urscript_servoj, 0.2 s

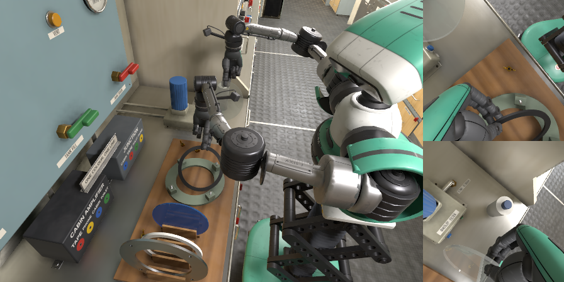R joints 108 70 -85 104 -83 105 -58, 456 -295 208, -4 59 -81, 4 -80 -59, 0, tips 15 39 124, 23 54 125, 6 53 124, -10 43 56, -22 42 51. L joints 97 1 -91 67 88 -99 -21, 472 -23 105, -5 73 -68, -3 68 73, 0, tips 15 -40 123, 24 -52 125, 6 -52 125, -9 -40 59, -21 -40 54. Torso joints 257. Base. Camera 325 604 722, 14 -72 -68, -97 -23 4
servoj([1.8832, 1.2170, -1.4883, 1.8097, -1.4417, 1.8294, -1.0136]) # right
rq_move(255) # right
set_thumb([0.015, 0.039, 0.124]) # right
set_index([0.023, 0.054, 0.125]) # right
set_middle([0.006, 0.053, 0.124]) # right
set_ring([-0.010, 0.043, 0.056]) # right
set_little([-0.022, 0.042, 0.051]) # right
servoj([1.6947, 0.0170, -1.5912, 1.1759, 1.5397, -1.7216, -0.3602]) # left
rq_move(255) # left
set_thumb([0.015, -0.040, 0.123]) # left
set_index([0.024, -0.052, 0.125]) # left
set_middle([0.006, -0.052, 0.125]) # left
set_ring([-0.009, -0.040, 0.059]) # left
set_little([-0.021, -0.040, 0.054]) # left
set_torso([0.257])
set_base([0.000, 0.000, 0.0000])

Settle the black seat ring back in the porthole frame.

servoj([1.8837, 1.2175, -1.4875, 1.8099, -1.4402, 1.8296, -1.0135]) # right
set_thumb([0.017, 0.077, 0.102]) # right
set_index([0.019, 0.033, 0.115]) # right
set_middle([0.005, 0.034, 0.113]) # right
set_ring([-0.010, 0.043, 0.055]) # right
set_little([-0.021, 0.042, 0.051]) # right
servoj([1.7059, 0.0365, -1.5769, 1.1941, 1.5466, -1.7300, -0.3617]) # left
set_thumb([0.021, -0.078, 0.100]) # left
set_index([0.018, -0.030, 0.114]) # left
set_middle([0.004, -0.032, 0.112]) # left
set_ring([-0.009, -0.041, 0.057]) # left
set_little([-0.021, -0.041, 0.052]) # left
set_base([0.000, 0.000, 0.0002])
